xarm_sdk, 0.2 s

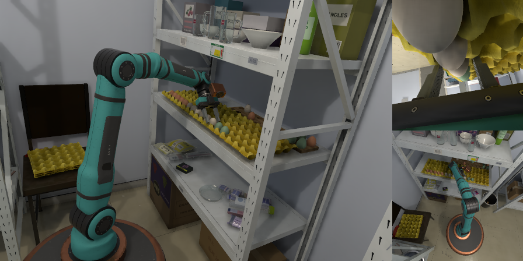R 344 -540 952, -68 -19 -71, 27 -96 0, 53. Base. Camera -827 -140 1410, 89 -24 -39, -22 -97 10
arm.set_servo_cartesian([343.6, -539.7, 951.9, -180.0, 45.0, 15.9])
arm.set_gripper_position(412)
base.move(0.0, 0.0, 0.0)

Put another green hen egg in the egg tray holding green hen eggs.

arm.set_servo_cartesian([343.8, -539.7, 968.4, -180.0, 45.0, 15.9])
base.move(-0.2, 0.0, 0.0)
